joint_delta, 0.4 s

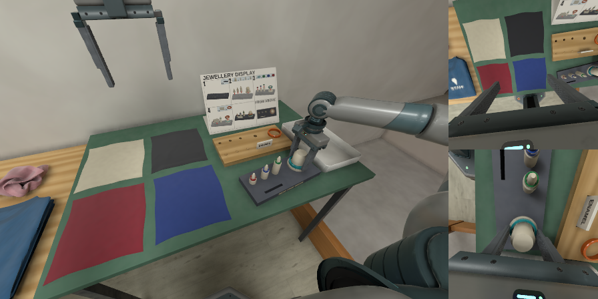R joints 91 79 -98 114 87 -83 -55, 481 -490 46, 0 0 -100, 100 1 0, 69. L joints 129 10 -105 71 -52 96 -122, 612 16 410, 0 0 -100, 0 -100 0, 128. Torso joints 687. Base. Head -20 43. Camera 133 -31 567, 68 -25 -68, -34 -94 0

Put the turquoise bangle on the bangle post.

R500501500499501500499513 B500500500
